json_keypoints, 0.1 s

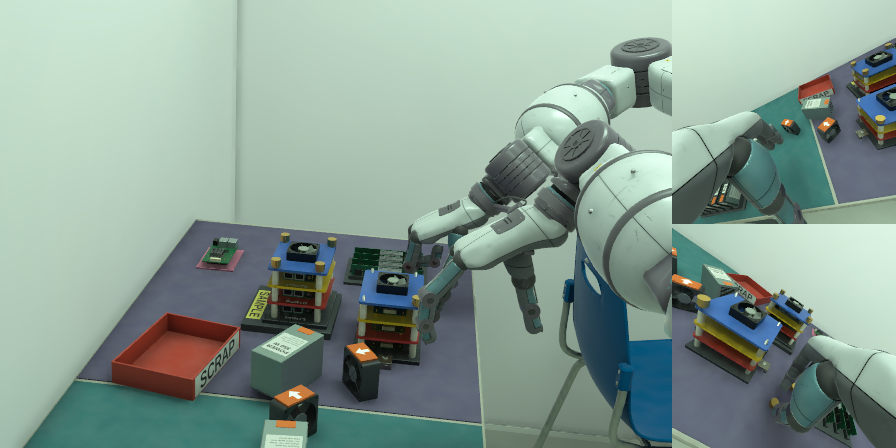R 599 -434 49, 4 -1 -100, 96 -26 4, 12, tips 21 35 153, 23 80 155, 9 55 82. L 641 -50 179, 0 0 -100, -100 0 0, 119, tips 22 14 152, 30 -130 154, 6 -130 154. Camera 1000 915 695, -15 -92 -36, -99 15 5
{"right": {"points": [593.8, -433.0, 168.8, 583.5, -429.7, 48.2, 614.7, -438.3, 49.7], "thumb": [21.0, 34.9, 153.1], "index": [23.1, 80.5, 154.5], "middle": [9.1, 54.8, 81.7]}, "left": {"points": [640.7, -49.7, 299.2, 571.2, -49.8, 179.2, 710.2, -49.7, 179.2], "thumb": [21.5, 13.6, 151.9], "index": [29.9, -129.7, 153.6], "middle": [5.8, -130.2, 154.5]}}

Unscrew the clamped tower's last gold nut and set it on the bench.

{"right": {"points": [593.8, -432.0, 210.8, 583.4, -428.7, 90.2, 614.6, -437.3, 91.7], "thumb": [21.2, 34.9, 153.1], "index": [22.9, 81.1, 154.5], "middle": [9.1, 51.8, 87.7]}, "left": {"points": [640.5, -49.8, 299.2, 571.0, -49.8, 179.2, 710.0, -49.6, 179.2]}}
